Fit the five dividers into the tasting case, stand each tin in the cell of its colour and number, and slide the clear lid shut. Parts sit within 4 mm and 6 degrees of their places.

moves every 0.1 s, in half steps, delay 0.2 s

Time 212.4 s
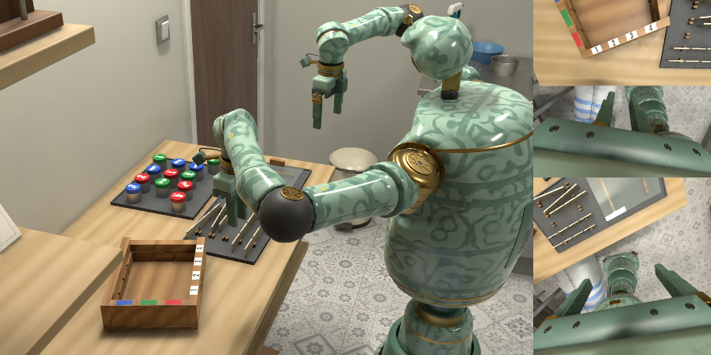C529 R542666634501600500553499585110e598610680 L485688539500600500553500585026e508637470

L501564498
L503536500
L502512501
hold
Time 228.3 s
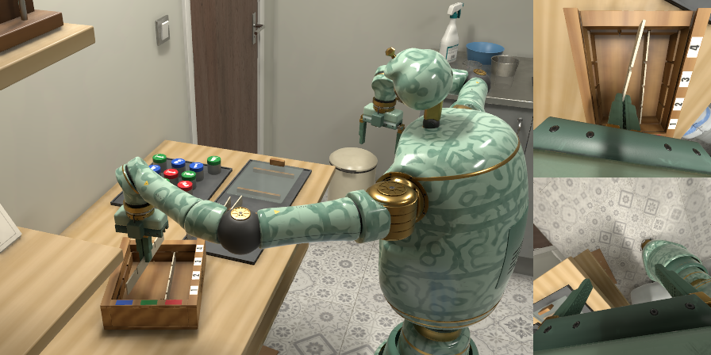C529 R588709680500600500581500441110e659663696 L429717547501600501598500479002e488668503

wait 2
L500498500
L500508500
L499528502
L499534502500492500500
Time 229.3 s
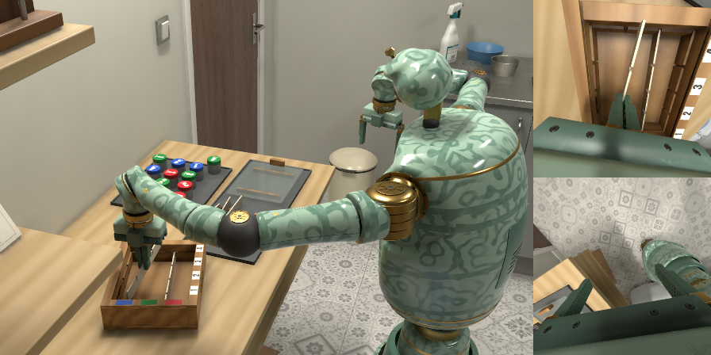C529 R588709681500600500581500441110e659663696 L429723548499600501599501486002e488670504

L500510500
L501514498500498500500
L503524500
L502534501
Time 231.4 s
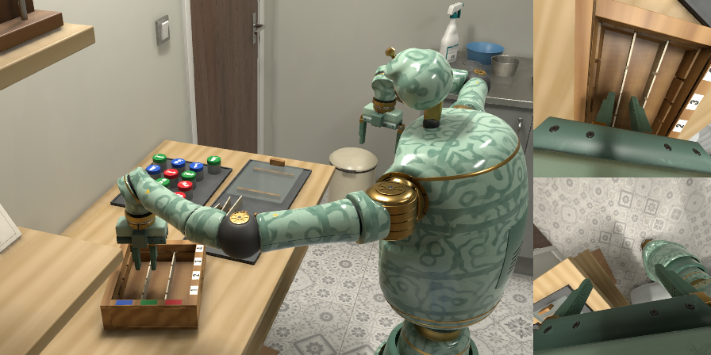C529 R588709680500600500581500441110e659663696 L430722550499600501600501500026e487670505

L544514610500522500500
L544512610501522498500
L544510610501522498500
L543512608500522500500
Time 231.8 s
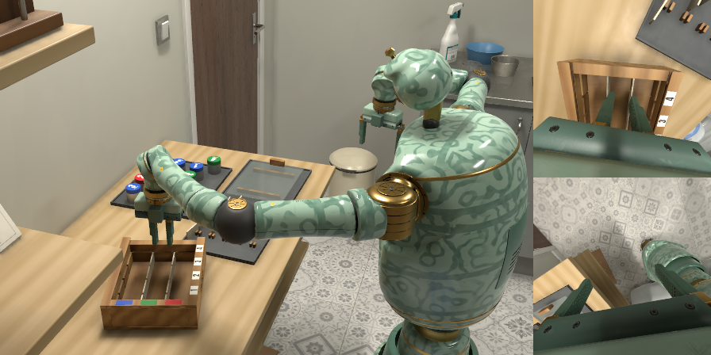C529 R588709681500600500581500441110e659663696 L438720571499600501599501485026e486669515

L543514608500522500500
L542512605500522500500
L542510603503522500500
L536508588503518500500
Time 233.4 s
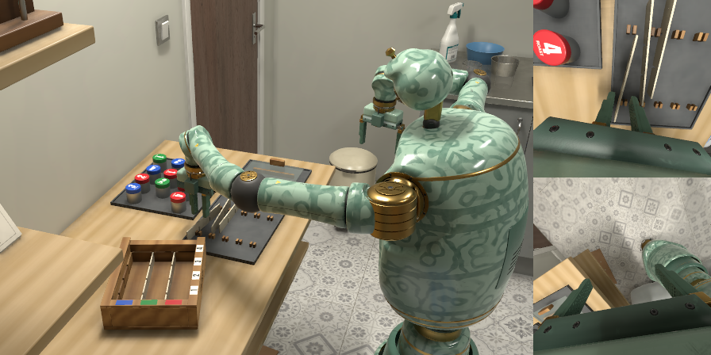C529 R588709681500600500581500441110e659663696 L456730615501600501588499453026e492674552

L503514500499500502474
L500504500
hold
hold
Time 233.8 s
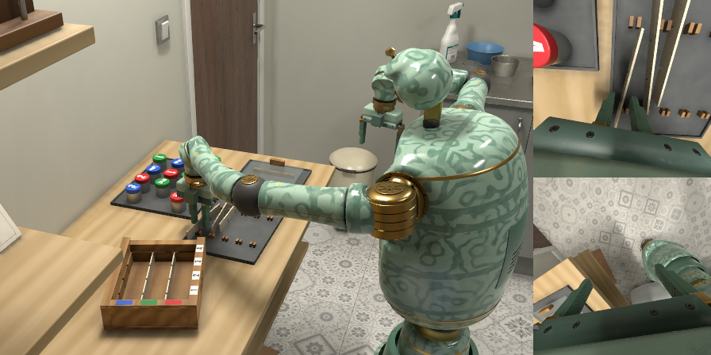C529 R588709681500600500581500441110e659663696 L456736615501600501588499453017e493677552

L501496498
L501480498
L500458500
L498432499
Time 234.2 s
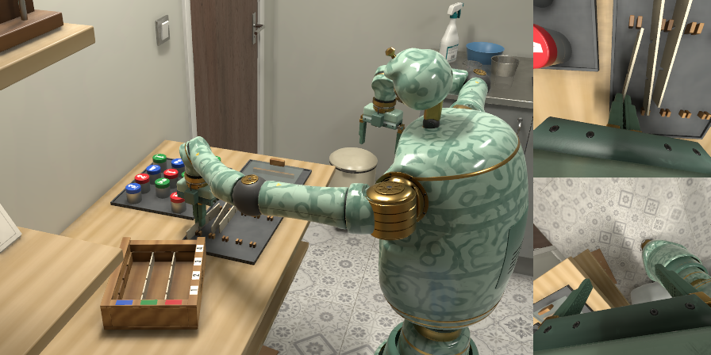C529 R588709681500600500581500441110e659663696 L456736615501600500588499453002e493677552

L498420490501504498500
L485430462501516498500
L472450430500528500500
L466474412500536500500
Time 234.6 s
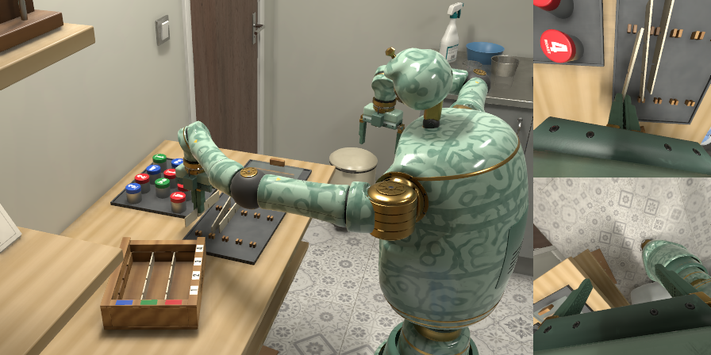C529 R588709681500600500581500441110e659663696 L455723614501600501588500452002e491670551

L463492407498540499500
L462500408498540499500
L462502408500538500500e491504430
L462502406499538502500
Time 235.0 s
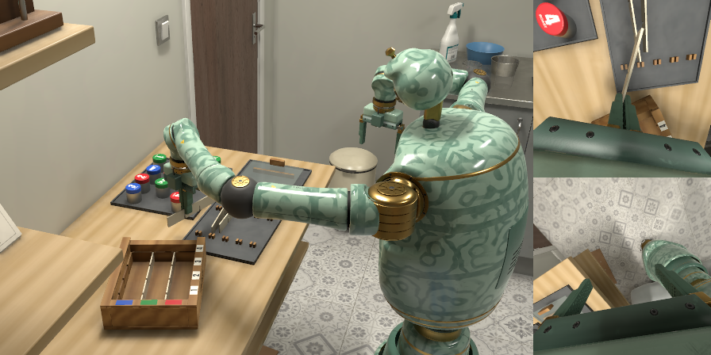C529 R588709680500600500581500441110e659663696 L448716597501600501573500431002e487669536

L462500406499538502500
L463500410500538500500
L467500418500536500500
L476500435500526500500
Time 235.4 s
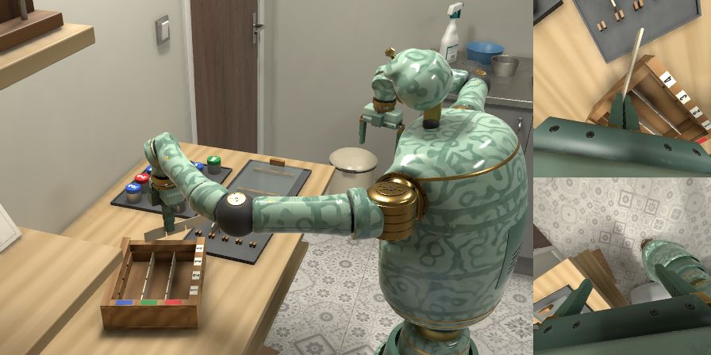C529 R588709681500600500581500441110e659663696 L439717576500600500549501413002e486671521

L483500458500518500500
L492500478
L498500493
hold
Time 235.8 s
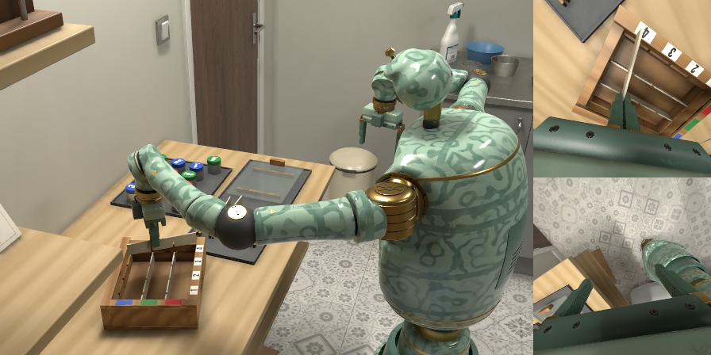C529 R588709680500600500581500441110e659663696 L433717562500600501530501405002e486672513

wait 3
L502498501
hold
L502498501
hold
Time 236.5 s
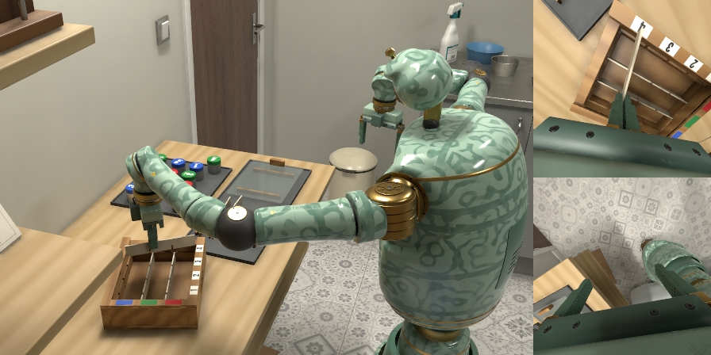C529 R588709681500600500581500441110e659663696 L432717561500600501529501404002e486672512

hold
L498520499
L497538497500504500500
L497532497500516500500
L498518499500528500500
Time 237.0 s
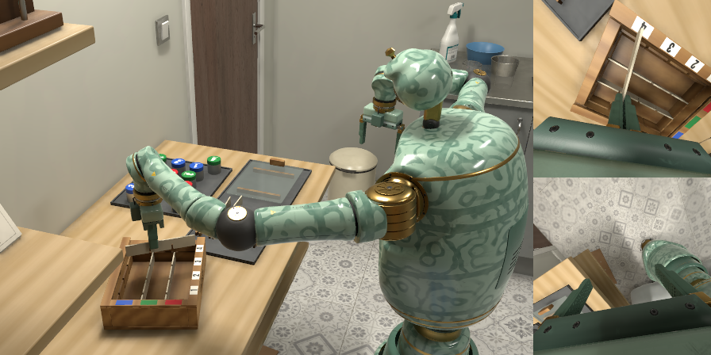C529 R588709681500600500581500441110e659663696 L432717561499600501529501404002e486673513

L502512501500534500500
L502512501500534500500
L501512498500522500500
L503512497
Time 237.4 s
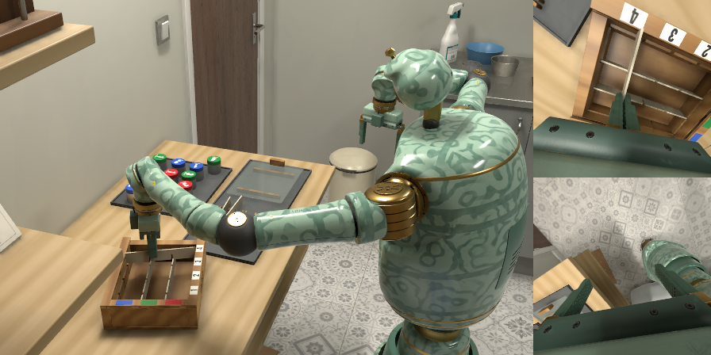C529 R588709681500600500581500441110e659663696 L432724561500600501515501401002e486676513

L503520497
L503532500
L503538500
L503536500
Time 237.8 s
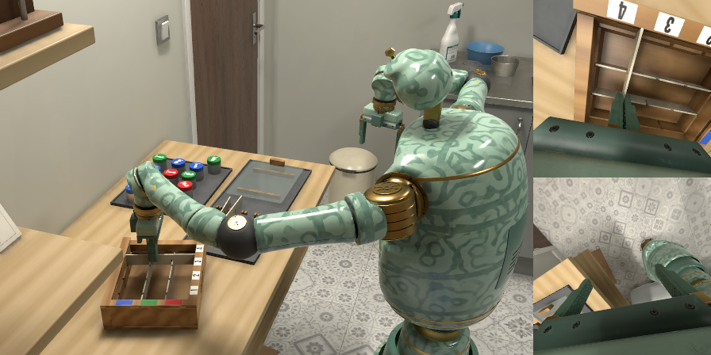C529 R588709681500600500581500441110e659663696 L432728561499600501502501400002e487678513

L503528500500500500500
hold
hold
hold
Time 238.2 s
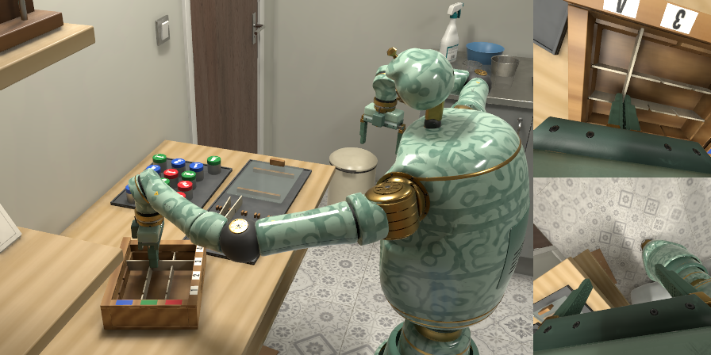C529 R589709680500600500581500441110e659663696 L432731561498600501502501400002e487681514

L501504498
L501482498
L503456500
L503438500
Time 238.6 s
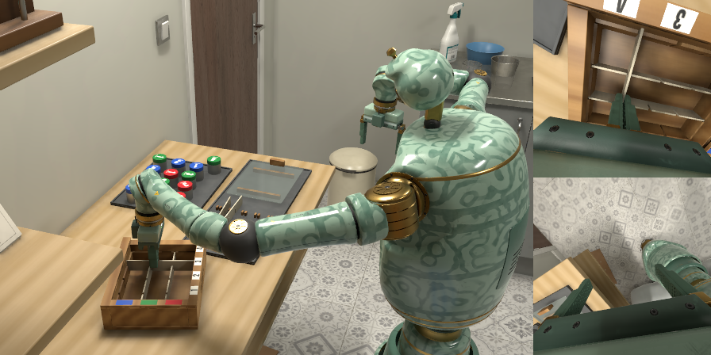C529 R589709681500600500581500441110e659663696 L432731561498600501501501400002e487681513

L503436500
L500440500
L500440500
L503440500
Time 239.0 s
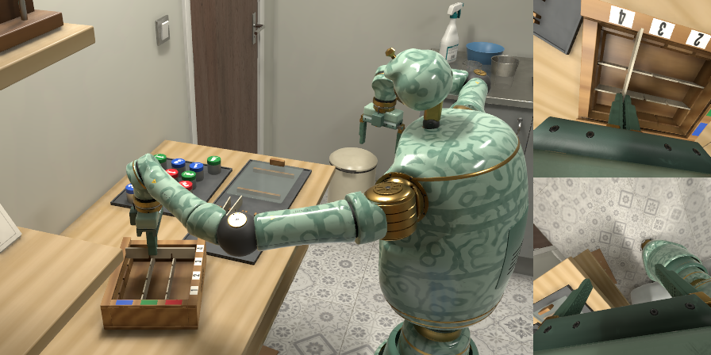C529 R588709681500600500581500441110e659663696 L432720561499600501501501400002e486675513

L501446498
L500456500
L500474500
hold
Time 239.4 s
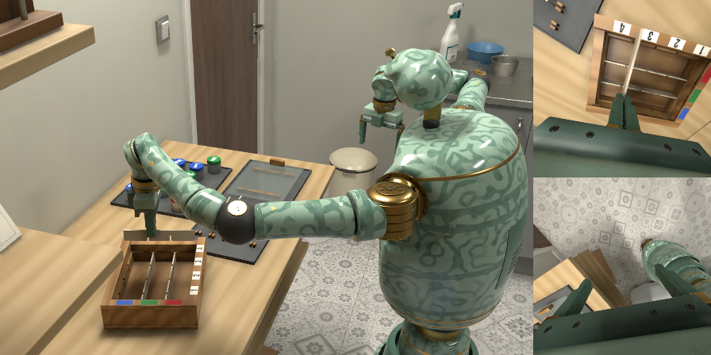C529 R588709681500600500581500441110e659663696 L432708561499600501501501400002e486669514

hold
hold
hold
L502500476
L502500447
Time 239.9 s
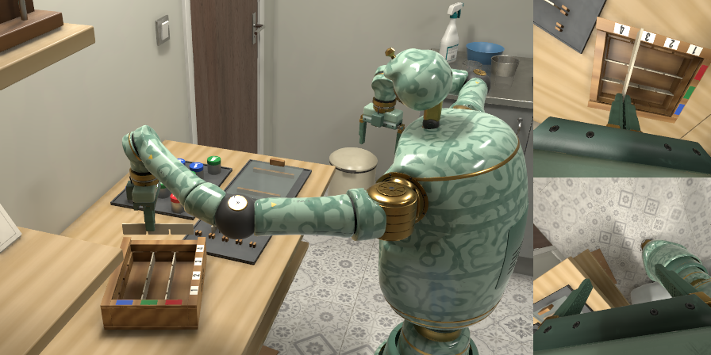C529 R588709681500600500581500441110e659663696 L432704561500600501502501400002e486667515

R501498498 L503500427
L504500417
L504500417
L504500417e520498439
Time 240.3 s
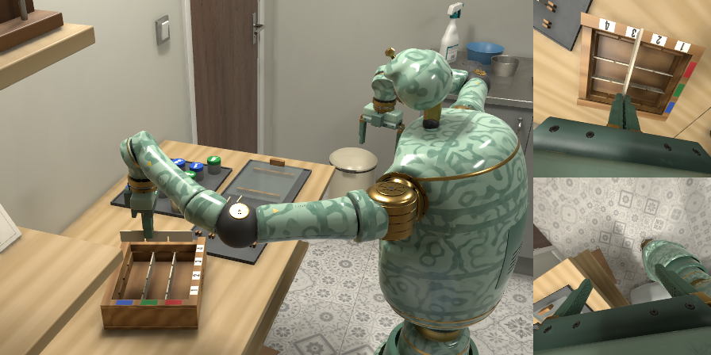C529 R588709681500600500581500441110e659663696 L432704551499600501502501400002e487668507

L504500417e522498443
L502500416e519496449
L504502420e523502451
L504504430
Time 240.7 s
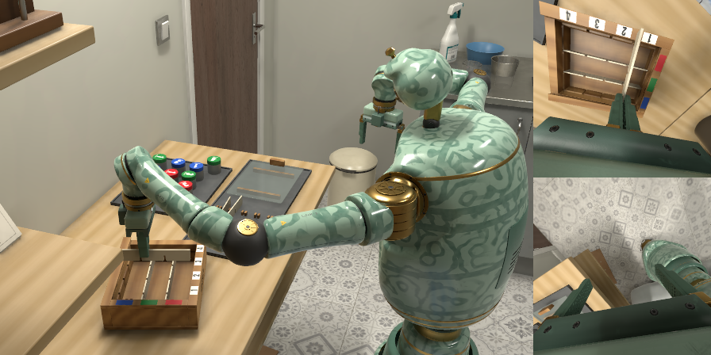C529 R588709681500600500581500441110e659663696 L432705533499600501502501400002e491668493

L501510452500502500500
L500520474
L501526493
L501528498
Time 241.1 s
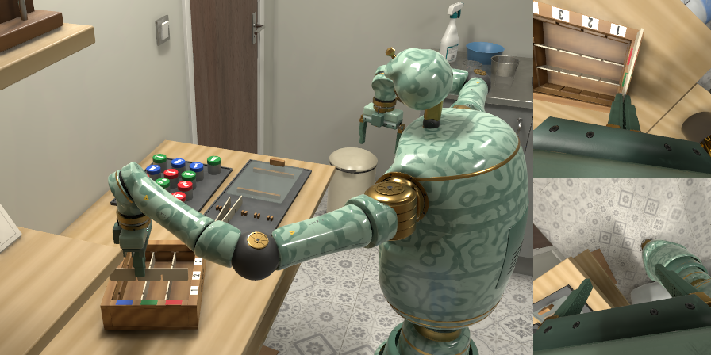C529 R588709680500600500581500441110e659663696 L433706518499600501501501400002e495669484

L500528500
L500528500
L502528501
L501528498
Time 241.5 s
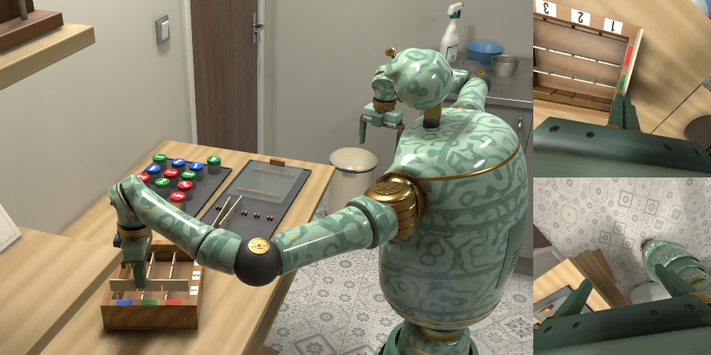C529 R588709681500600500581500441110e659663696 L433712517499600501501501400002e496671483

L501526498
L500522500
L502514501
hold
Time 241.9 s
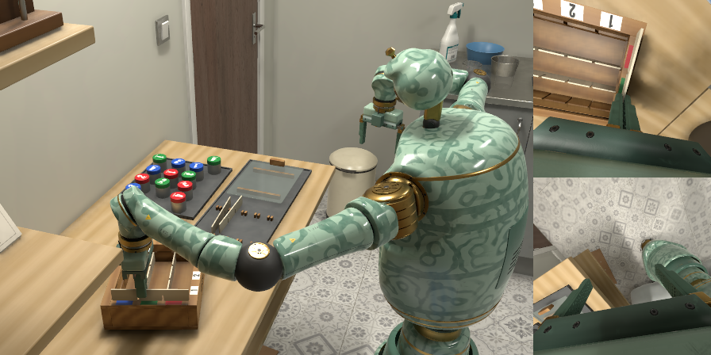C529 R588709681500600500581500441110e659663696 L433719517499600501501501400002e496674482

hold
L500496500
L501486506500498500500
L500482526500494500500
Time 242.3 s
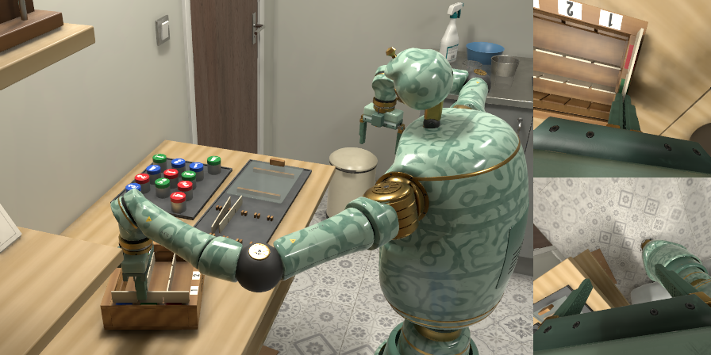C529 R588709681500600500581500441110e659663696 L433719517499600501501501400002e496674482

L501486552500490500500
L500494578500486500500
L499500595500484500500
L496500601500482500500
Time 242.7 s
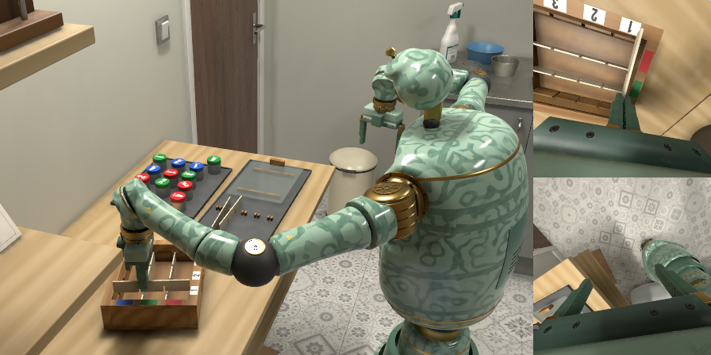C529 R588709681500600500581500441110e659663696 L433717525499600501507501400002e495673486

L498498602500480500500
L499500598502482501500
L498500590502484501500
L501500568499488502500
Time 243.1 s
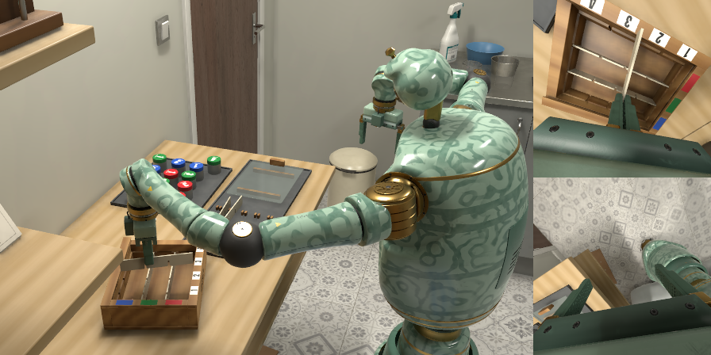C529 R588709681500600500581500441110e659663696 L432717545500600501519501402002e489673500

L500500544499492502500
L501500521
hold
hold
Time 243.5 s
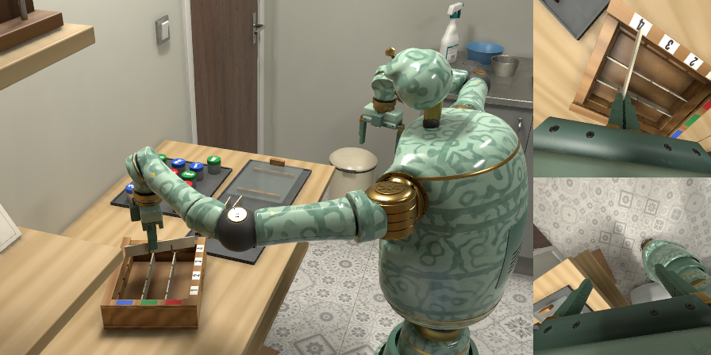C529 R588709681500600500581500441110e659663696 L432717561499600500528500404002e486673512

L501498498
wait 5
L498518499
L497536497502502501500
L497532497502514501500
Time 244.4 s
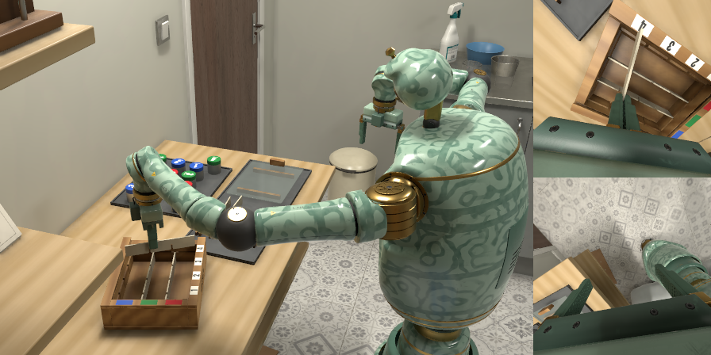C529 R588709681500600500581500441110e659663696 L432717561499600500528501404002e486673513

L498516499500528500500e500504500
L502512501500536500500
L502510501500534500500
L501512498500520500500
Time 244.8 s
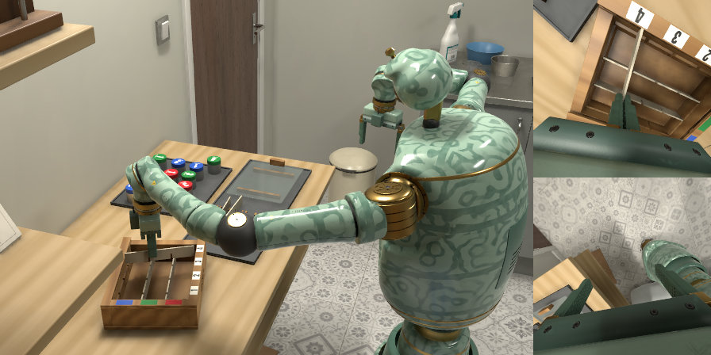C529 R588709681500600500581500441110e659663696 L432724561499600501518501402002e487676513

L501512498
L501520498
L500530500
L500536500
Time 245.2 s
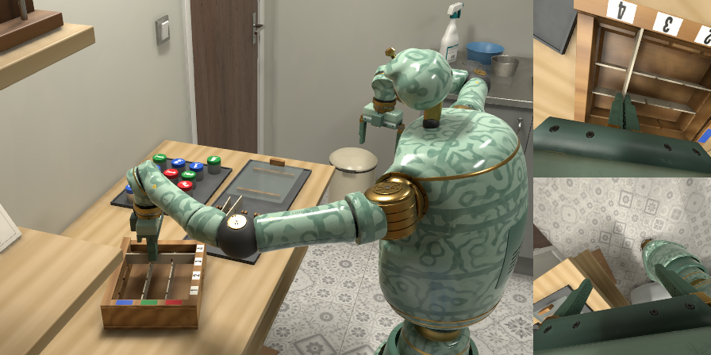C529 R588709681500600500581500441110e659663696 L432726561499600501501501400002e487677513

L501536498
L501528498
hold
hold
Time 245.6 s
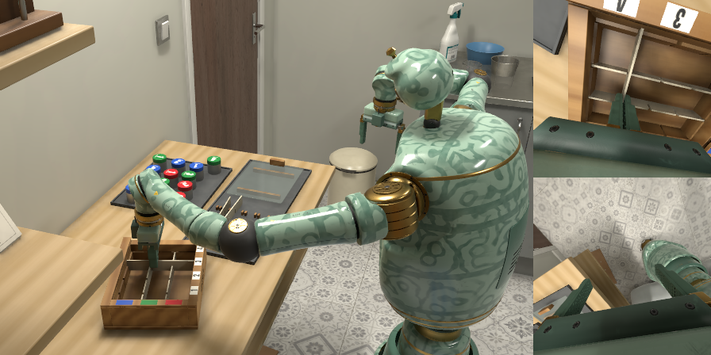C529 R589709681500600500581500441110e659663696 L432731561498600502501502400002e487680513

L500520497499500494509
L500516497
L500514497
L501514498498500496509
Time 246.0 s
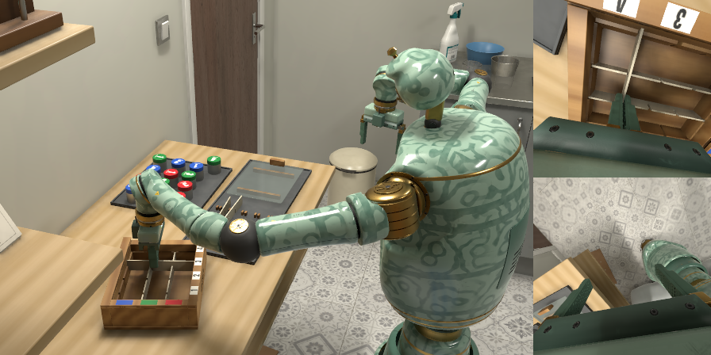C529 R589709681500600500581500441110e659663696 L432731561498600502501502400002e487680513

L504514498
L508516499500500497509
L511516499
L514516499
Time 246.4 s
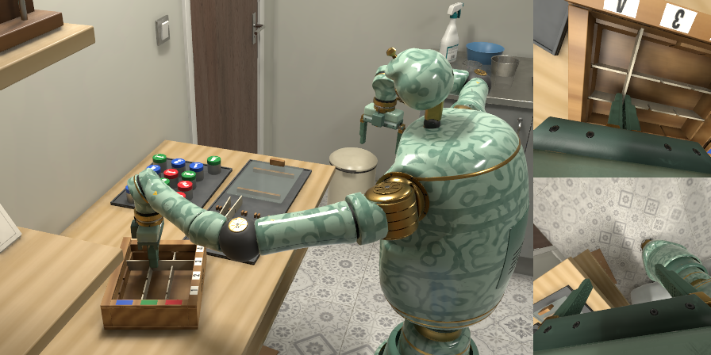C529 R589709681500600500581500441110e659663696 L432731561499600501501501400002e487680513

hold
L514514499498502496509
hold
L514514499499500494500
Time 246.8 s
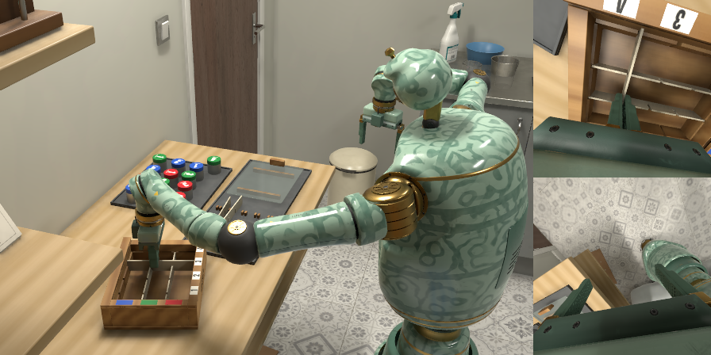C529 R588709681500600500581500441110e659663696 L432731561498600502501502400002e487680512

L514514499499500494509
hold
hold
L514506499499500494509
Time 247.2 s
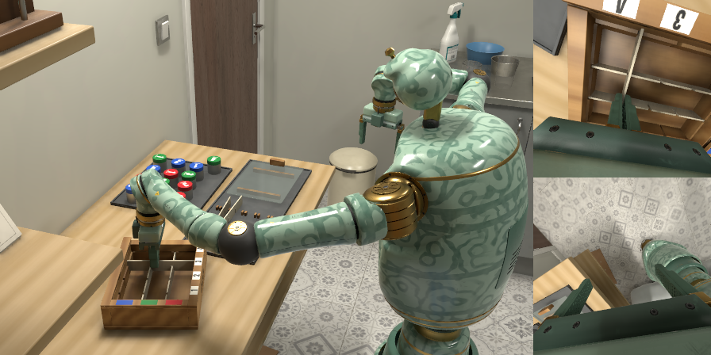C529 R588709681500600500581500441110e659663696 L432731561497600501501502400002e487680511

L514498499
L507494498500500497509
L504494498
hold
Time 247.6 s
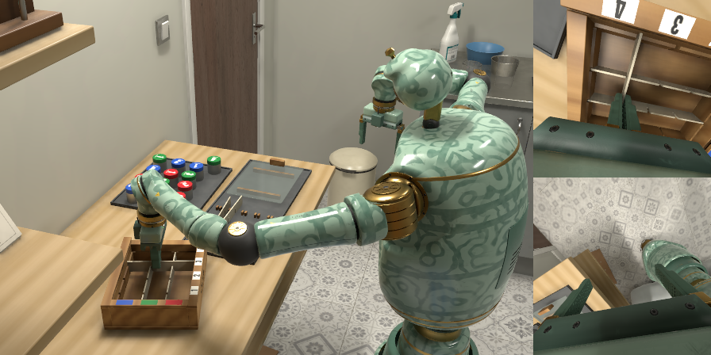C529 R588709681500600500581500441110e659663696 L433732561499600501501501400003e487680511

hold
hold
L501498498500500500490
L500500500502500501500
L498506499
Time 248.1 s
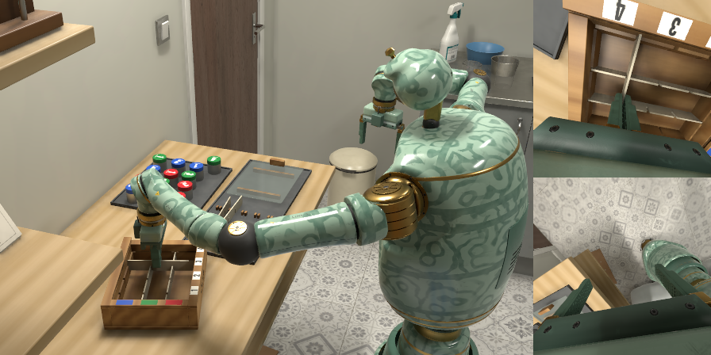C529 R588709681500600500581500441110e659663696 L434731561499600501501501400003e487680511

L500512497
L501516498
L501516498
hold
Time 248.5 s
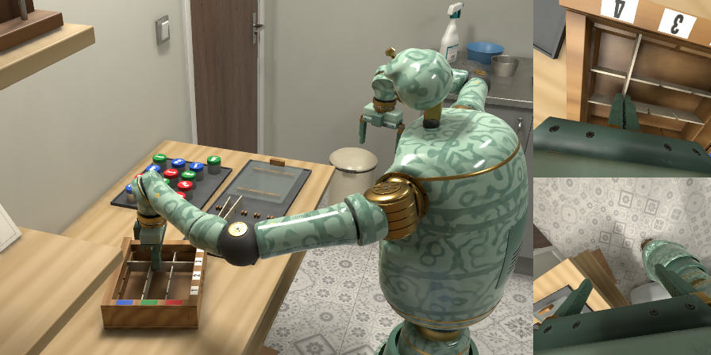C529 R588709681500600500581500441110e659663696 L433732561499600502501502400002e488681511

L500502500
hold
hold
L500502500500500500524
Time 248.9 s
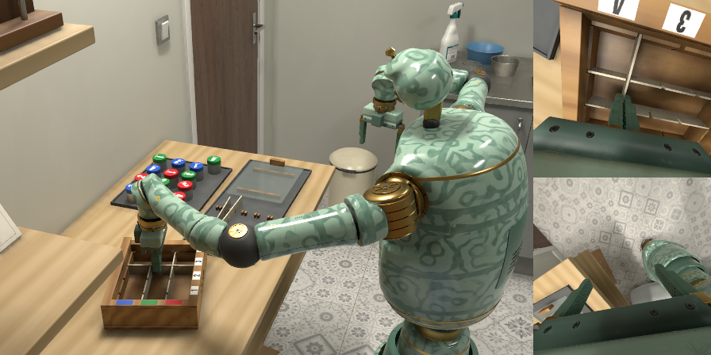C529 R588709681500600500581500441110e659663696 L433734561499600502501502400002e488682511

hold
hold
L501498498
L501492498
